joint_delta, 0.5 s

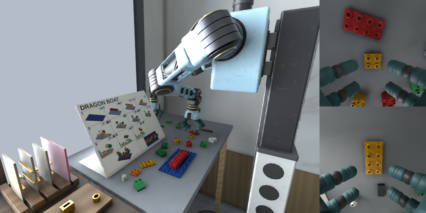R joints 73 21 -107 53 -89 62 -48, 561 -183 36, -1 1 -100, -14 -99 0, 40, tips 19 -28 113, 19 28 113, -19 28 113, -19 -28 112. L joints 61 -13 -109 78 -116 75 -86, 270 -142 36, 0 1 -100, -99 10 0, 37, tips 19 26 111, 19 -26 111, -19 -26 111, -19 26 111. Torso joints 757. Base. Camera -44 688 421, 52 -81 -26, -84 -54 0

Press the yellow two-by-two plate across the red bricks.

R494488502478497494483500t500499500i500501500m500500500r500500500 L496494497490495492498501t500500500i500500500m500500500r500500500 B500500500
